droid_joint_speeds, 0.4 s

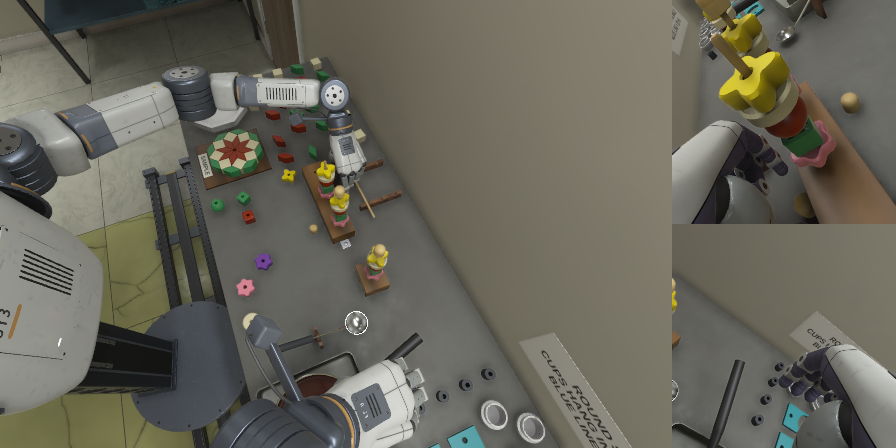R joints 100 52 -81 107 -104 78 -135, 575 -199 278, 0 0 -100, 98 20 0, 70, tips 15 5 124, 21 89 126, 4 90 126, -12 90 121, -28 92 108. L joints 68 42 -66 57 109 -78 -69, 625 286 48, -9 -2 -100, -21 98 -1, 30, tips 15 -16 125, 15 -78 126, 6 -43 74, -10 -40 66, -22 -39 59. Torso joints 665. Camera 536 -194 773, 7 44 -89, 98 -18 -1

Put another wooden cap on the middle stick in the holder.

[0.00, 0.00, 0.00, 0.00, 0.00, 0.00, 0.00, 0.27, 0.000, 0.000, 0.000, 0.000, 0.000, 0.000, 0.000, 0.000, 0.000, 0.000, 0.000, 0.000, 0.000, 0.000, 0.000, -0.01, -0.01, 0.00, -0.03, 0.00, -0.01, -0.04, 0.71, 0.000, -0.009, 0.000, 0.000, 0.009, 0.000, 0.000, 0.000, 0.000, 0.000, 0.000, 0.000, 0.000, 0.000, 0.000, 0.000]
